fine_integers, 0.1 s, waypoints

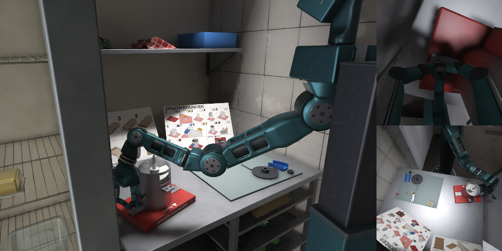R 317 523 74, 4 -13 -99, 33 -93 14, 23, tips 0 -20 152, 18 11 152, -17 10 152. Base. Camera -501 546 601, 92 -26 -29, -27 -96 -1
31656,52349,7395,29624,5058,288,2347,0,-1962,15213,1837,1061,15242,-1669,963,15214,0,0,0

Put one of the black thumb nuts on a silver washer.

31589,52309,7178,29708,4947,349,864,0,-1170,14874,727,255,14725,-710,416,14692,62,0,4
